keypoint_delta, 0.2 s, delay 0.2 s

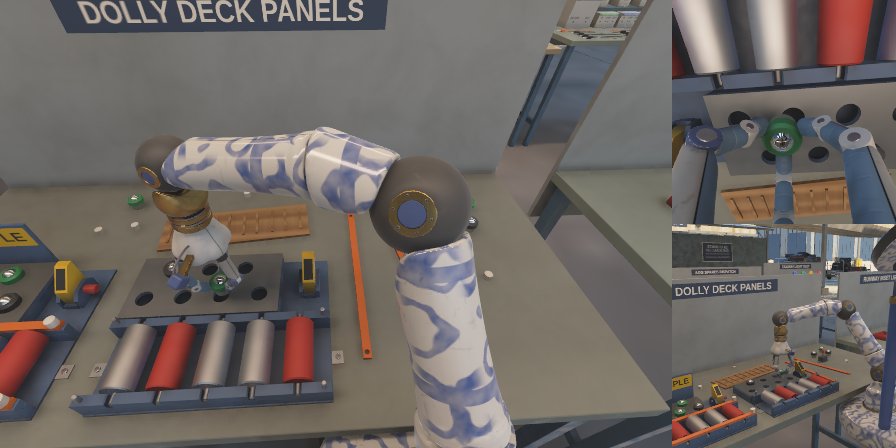R -217 475 349, 2 100 -1, -85 2 52, 34, tips 0 -26 146, 20 12 146, -22 13 146. Base. Camera 1417, 0 69 73, 100 0 0

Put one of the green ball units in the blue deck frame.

R488511500485500509511498493t500516493i479487489m521488489 B500500500
